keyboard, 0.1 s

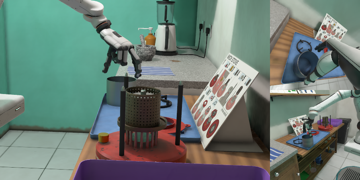R -51 342 1744, 0 100 0, 90 0 -43, 136, tips 22 -15 175, 33 148 177, 9 149 178, -14 57 94, -31 55 84. Camera 492, 1 24 97, 100 -3 0

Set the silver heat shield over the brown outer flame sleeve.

> f9 w1 x1
